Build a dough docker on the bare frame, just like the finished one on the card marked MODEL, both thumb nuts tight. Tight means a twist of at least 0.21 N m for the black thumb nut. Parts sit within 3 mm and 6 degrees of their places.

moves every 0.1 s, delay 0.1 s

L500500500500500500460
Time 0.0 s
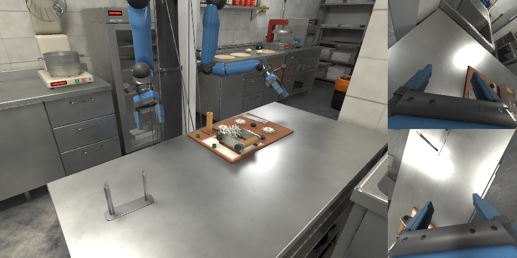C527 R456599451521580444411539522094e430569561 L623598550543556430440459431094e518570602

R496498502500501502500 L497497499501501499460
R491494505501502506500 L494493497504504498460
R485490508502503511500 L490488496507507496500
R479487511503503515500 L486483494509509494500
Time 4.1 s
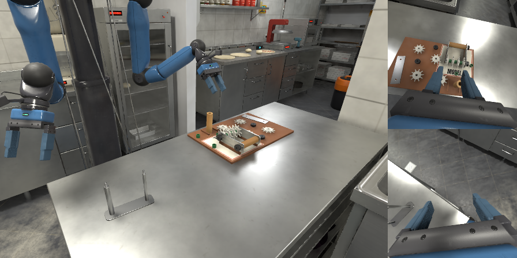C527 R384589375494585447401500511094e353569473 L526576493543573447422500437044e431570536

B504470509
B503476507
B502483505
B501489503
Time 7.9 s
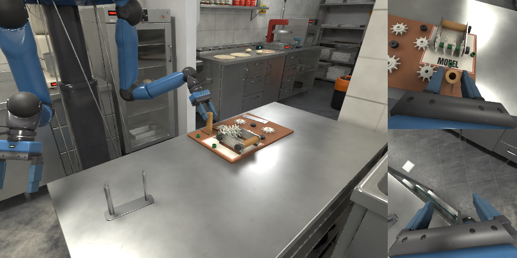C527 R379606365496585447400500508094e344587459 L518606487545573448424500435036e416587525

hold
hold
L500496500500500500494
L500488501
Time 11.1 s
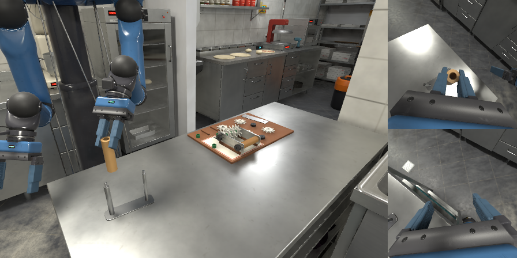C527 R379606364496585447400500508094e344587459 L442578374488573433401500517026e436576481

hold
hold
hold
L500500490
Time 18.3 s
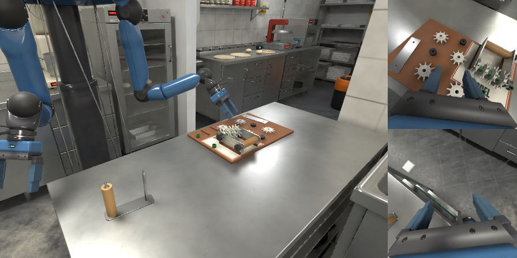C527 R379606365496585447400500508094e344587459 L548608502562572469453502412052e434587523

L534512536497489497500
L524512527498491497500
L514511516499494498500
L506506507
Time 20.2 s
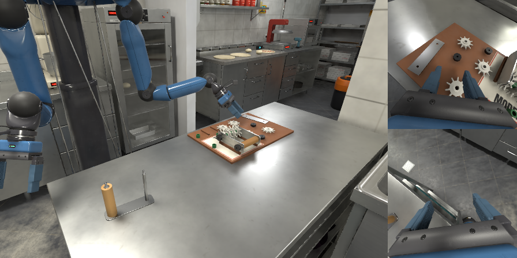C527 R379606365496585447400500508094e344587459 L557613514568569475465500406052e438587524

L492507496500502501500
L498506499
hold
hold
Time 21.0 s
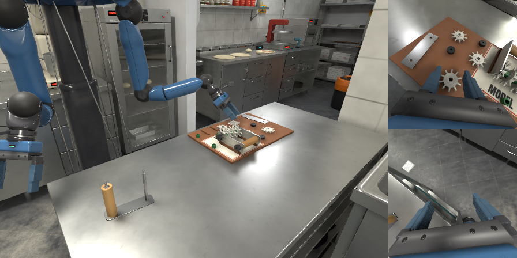C527 R379606365496585447400500508094e344587459 L552614511566570473462500407052e434587524

L500516500
L500514500
L500508500
hold
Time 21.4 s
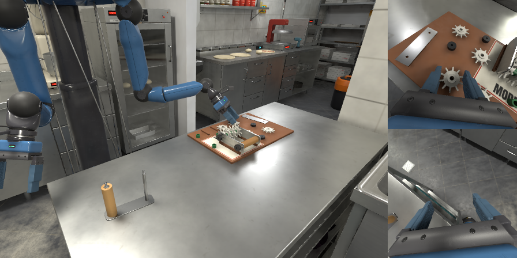C527 R379606365496585447400500508094e344587459 L552621511566570473462500407052e433587524

hold
L500500500500500500481
hold
hold
hold
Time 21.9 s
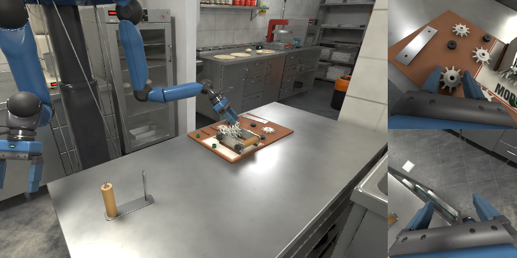C527 R379606365496585447400500508094e344587459 L552621511566570473462500407051e434587524

hold
L499499500500500500493
L499498500
L496492501
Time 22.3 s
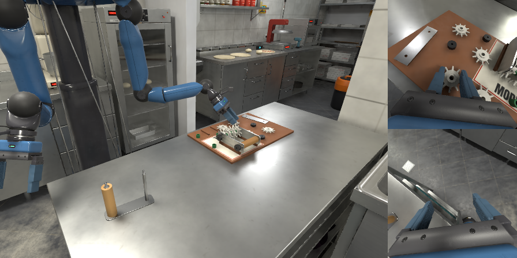C527 R379606365496585447400500508094e344587459 L552621511566570473462500407037e433587524

L491485501
L481475493501504501500
L472469482503509502500
L467473470504513503500
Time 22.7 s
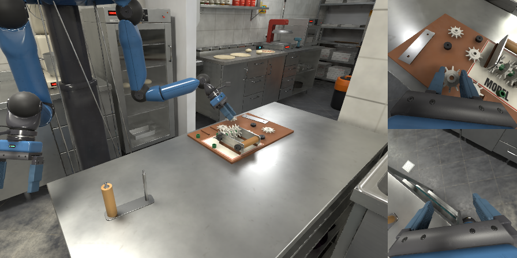C527 R379606365496585447400500508094e344587459 L546613509565571471458501409037e430587524

L467479461503515504500
L467484456503516504500
L468487454503516504500
L468489453503516504500
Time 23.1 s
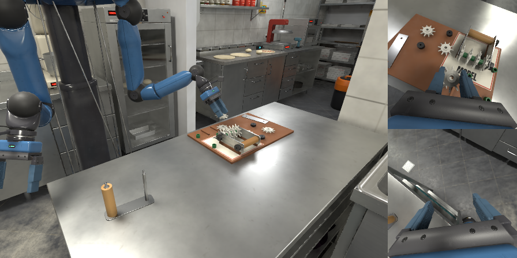C527 R379606365496585447400500508094e344587459 L532604492554576462439504421037e426587524

L468490453502516503500
L469491452501517503500
L469491452501517503500
L469492451501517503500
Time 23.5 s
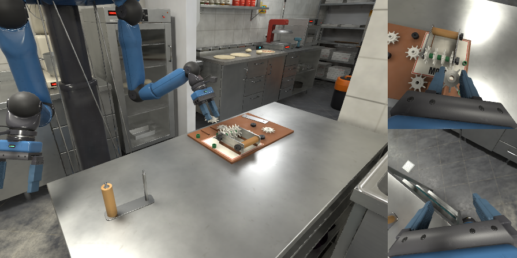C527 R379606365496585447400500508094e344587459 L518600471540579454422503438037e427587524

L469493451500517502500
L469493451500517502500
L469493451500516502500
L470494451499516502500
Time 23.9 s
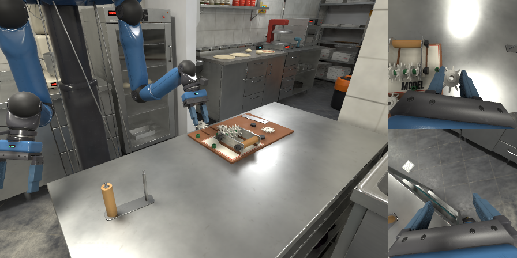C527 R379606365496585447400500508094e344587459 L505596449525581447409501459037e432587521

L470494451498517502500
L470494450498517501500
L470495450497516501500
L469495451497516501500
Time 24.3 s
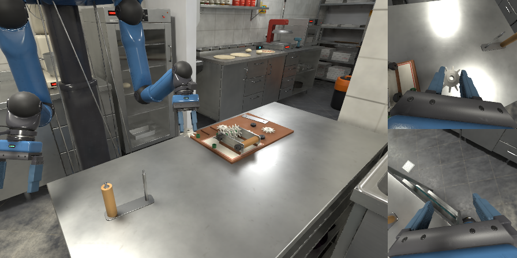C527 R379606365496585447400500508094e344587459 L493594428510580441402499482037e438586513

L469494451497517501500
L470495450496517501500
L470496451495516501500
L470496451495516500500
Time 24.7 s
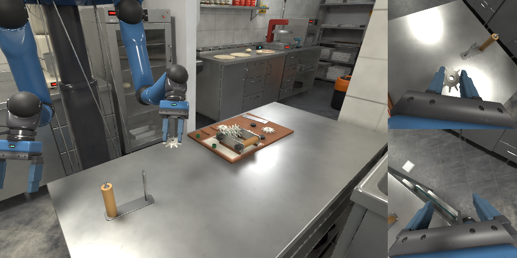C527 R379606365496585447400500508094e344587459 L480592406494577437400497507037e442584503

L471496451495515500500
L471498452494515501500
L473500456494514501500
L480504468495510500500
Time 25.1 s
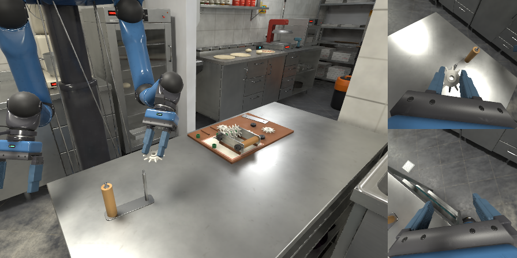C527 R379606365496585447400500508094e344587459 L468592385478572434405498530037e445579490

L488506481496507500500
L494504492
L499501498
hold
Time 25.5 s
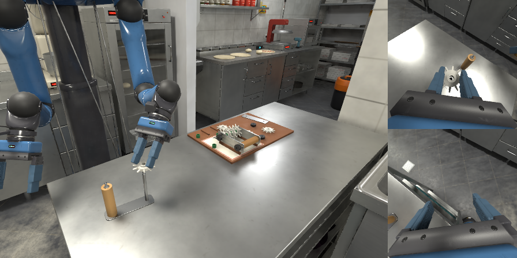C527 R379606365496585447400500508094e344587459 L463594377473570433407500538037e446577485

hold
L499501499
L498504498
L499507499
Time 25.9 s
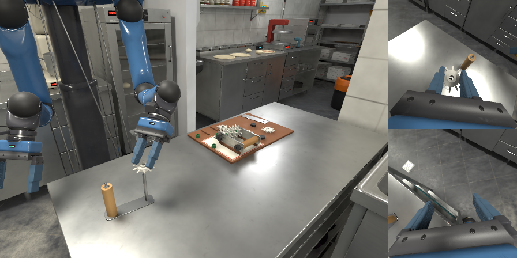C527 R379606365496585447400500508094e344587459 L463594377473569433407500538037e446577485

L500510501
L500511501
L500513500
L500521500
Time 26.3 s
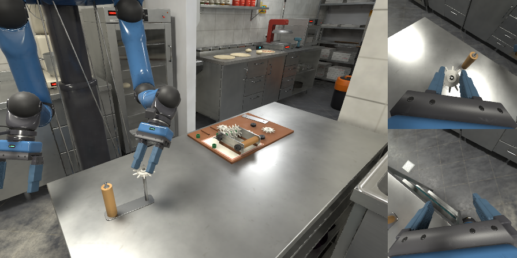C527 R379606365496585447400500508094e344587459 L463598377473569433407500538037e445577486

L500530500
L500533500
L500533501
L500533501
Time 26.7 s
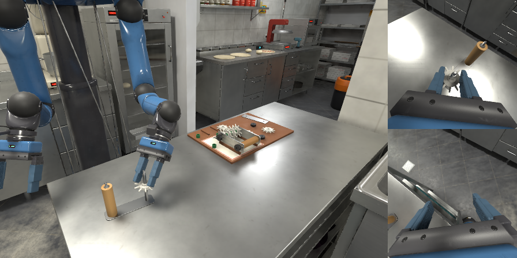C527 R379606365496585447400500508094e344587459 L463612377473569434407500538037e445578487

L500530501
L500520500
L500510500
hold
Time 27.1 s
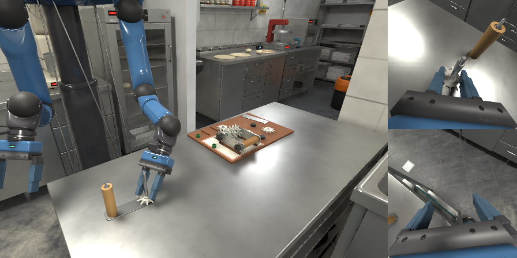C527 R379606365496585447400500508094e344587459 L463623377473569433407500538037e444578488

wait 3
L500500500500500500514
L500500500500500500511
hold
hold
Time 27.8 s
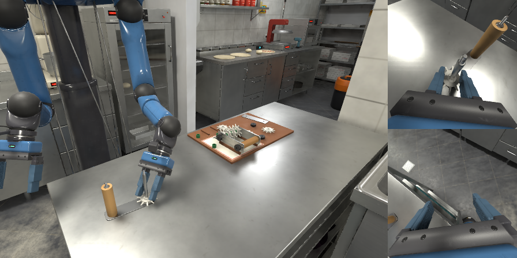C527 R379606365496585447400500508094e344587459 L463623377473569433407500538040e444578488

hold
hold
hold
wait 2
L501493503
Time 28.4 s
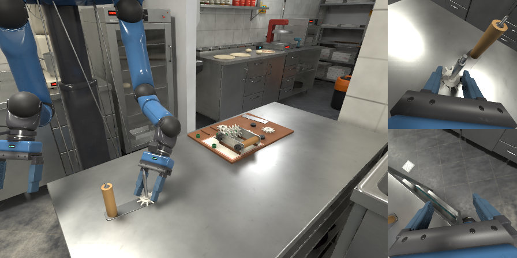C527 R379606365496585447400500508094e344587459 L463623377473569433407500538048e444578488

L503487508501499500500
L510486521503494500500
L516487534504488500500
L519489543505486500500
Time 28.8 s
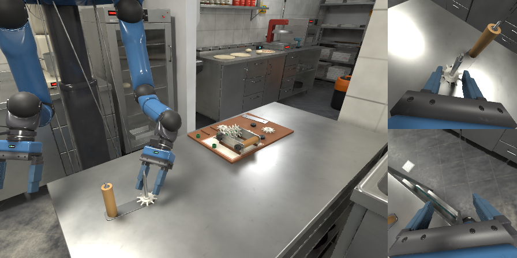C527 R379606364496585447400500508094e344587459 L465619381476571434406499534048e443580492

L521492546505485500500
L522495546505485500500
L522496546505485500500
L522497546504484500500
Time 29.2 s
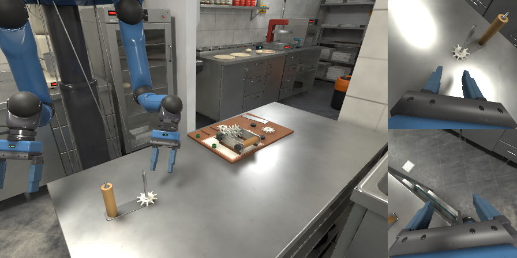C527 R379606365496585447400500508094e344587459 L474615401490576435401497512048e438585506

L522498547504484500500
L523498548504484500500
L522498548503484500500
L522498547502484500500
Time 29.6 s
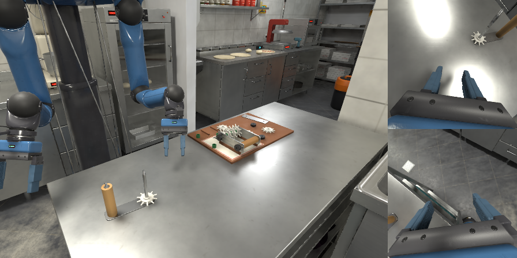C527 R379606365496585447400500508094e344587459 L483614422505579439401497488048e431587518

L523499547502484499500
L523500548502484499500
L522500548501483499500
L522500548501483498500
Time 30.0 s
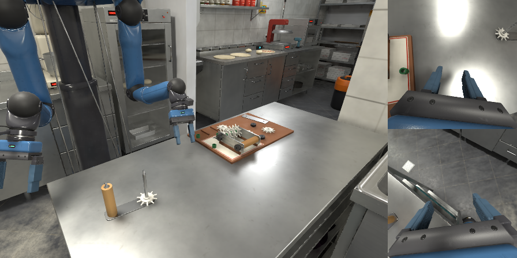C527 R379606365496585447400500508094e344587459 L492613444520581444407498464048e423587527

L522501548500484498500
L522502546499485498500
L520503542500486498500
L514505530500489499500
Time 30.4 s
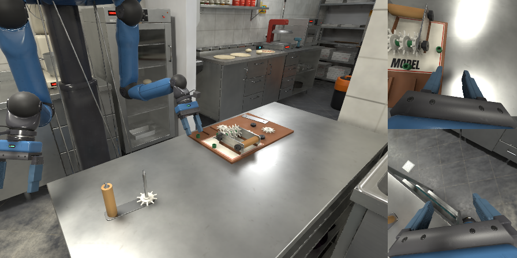C527 R379606365496585447400500508094e344587459 L501613465534580450418499443048e413586531

L508508517500492499500
L504506507
hold
hold
